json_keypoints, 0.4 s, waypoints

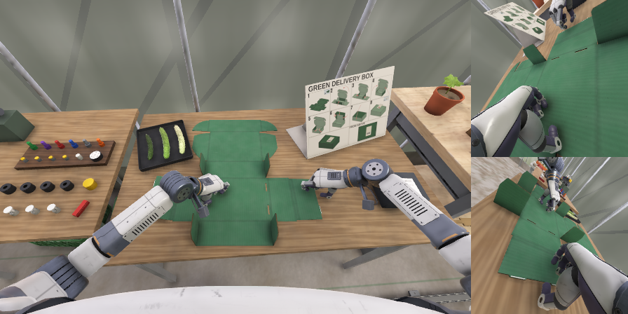R 471 -291 814, 5 14 -99, 30 94 15, 25, tips 17 19 106, 16 75 107, 6 44 74, -10 40 66, -21 39 60. L 461 73 799, 2 -2 -100, -64 77 -3, 25, tips 17 -19 106, 16 -74 107, 6 -44 74, -10 -40 66, -22 -39 60. Base. Head 0 53. Camera 121 0 1491, 61 0 -79, 0 -100 0
{"right": {"points": [465.0, -307.2, 932.7, 464.4, -311.9, 810.7, 478.1, -269.5, 817.3], "thumb": [16.7, 19.2, 105.9], "index": [16.4, 74.8, 107.4], "middle": [6.1, 43.7, 74.0], "ring": [-9.7, 39.9, 66.2], "little": [-21.5, 39.0, 59.9]}, "left": {"points": [457.8, 74.7, 918.8, 446.1, 90.2, 798.2, 474.9, 55.6, 799.4], "thumb": [17.3, -19.0, 106.2], "index": [16.4, -74.1, 107.4], "middle": [6.0, -43.9, 74.3], "ring": [-9.7, -40.1, 66.4], "little": [-21.5, -39.0, 59.7]}, "base": [0.0, 0.0, 0.000], "head": [-0.001, 0.918]}

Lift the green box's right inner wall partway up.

{"right": {"points": [467.0, -292.3, 916.8, 466.4, -298.0, 794.8, 480.1, -255.3, 801.1], "index": [16.4, 74.9, 107.5], "middle": [6.0, 43.4, 74.7], "ring": [-9.8, 39.9, 66.1], "little": [-21.3, 39.0, 59.9]}, "left": {"points": [456.2, 76.3, 903.1, 444.9, 89.6, 782.4, 472.7, 56.1, 784.0], "thumb": [20.7, -21.0, 109.1], "index": [16.3, -74.1, 107.5], "middle": [6.0, -43.9, 73.9], "ring": [-9.8, -40.4, 66.3], "little": [-20.5, -39.0, 59.7]}, "base": [0.0, -0.5, 0.000]}
